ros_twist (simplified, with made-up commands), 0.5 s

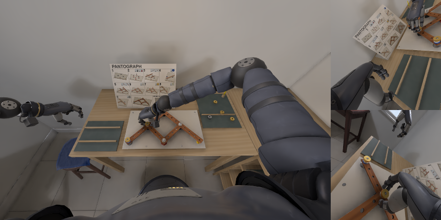R 468 44 68, 0 0 -100, 35 94 0, 31, tips 15 24 125, 23 69 125, 7 70 126, -10 41 66, -21 39 60. L 502 413 151, 0 0 -100, -74 68 0, 41, tips 15 -19 124, 24 -75 125, 6 -75 125, -10 -40 65, -21 -39 59. Base. Head -9 53. Camera 124 -11 640, 60 -9 -80, -15 -99 0

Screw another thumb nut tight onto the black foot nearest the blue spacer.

right_twist: {linear: {x: 0.004, y: 0.000, z: 0.000}, angular: {x: -0.01, y: -0.01, z: 0.65}}
right_gripper: {position: 0.030}
right_thumb: {thumb_x: 0.000, thumb_y: 0.000, thumb_z: 0.000}
right_index: {index_x: 0.000, index_y: 0.000, index_z: 0.000}
right_middle: {middle_x: 0.000, middle_y: 0.000, middle_z: 0.000}
right_ring: {ring_x: 0.000, ring_y: 0.000, ring_z: 0.000}
right_little: {little_x: 0.000, little_y: 0.000, little_z: 0.000}
left_twist: {linear: {x: 0.000, y: 0.000, z: 0.000}, angular: {x: 0.00, y: 0.00, z: 0.00}}
left_gripper: {position: 0.041}
left_thumb: {thumb_x: 0.000, thumb_y: 0.000, thumb_z: 0.000}
left_index: {index_x: 0.000, index_y: 0.000, index_z: 0.000}
left_middle: {middle_x: 0.000, middle_y: 0.000, middle_z: 0.000}
left_ring: {ring_x: 0.000, ring_y: 0.000, ring_z: 0.000}
left_little: {little_x: 0.000, little_y: 0.000, little_z: 0.000}
cmd_vel: {linear: {x: 0.000, y: 0.000}, angular: {z: 0.000}}
head: {pan: 0.00, tilt: 0.00}
